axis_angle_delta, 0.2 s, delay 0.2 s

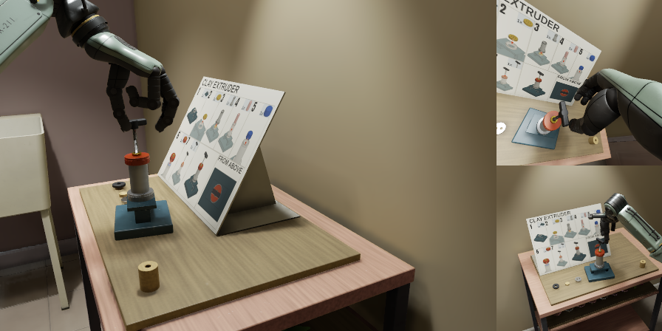R 460 365 234, 0 0 -100, 100 -8 0, 45, tips 17 24 149, 31 88 150, 8 89 150, -13 48 80. Camera 544 -418 376, 14 95 -29, 99 -15 -1

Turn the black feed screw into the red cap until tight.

position: -1.3 2.6 0.0; gripper: 4.9; thumb: 0.3 -0.4 0.0; index: 0.0 -0.1 0.0; middle: 0.0 0.1 0.0; ring: 0.0 0.0 0.0
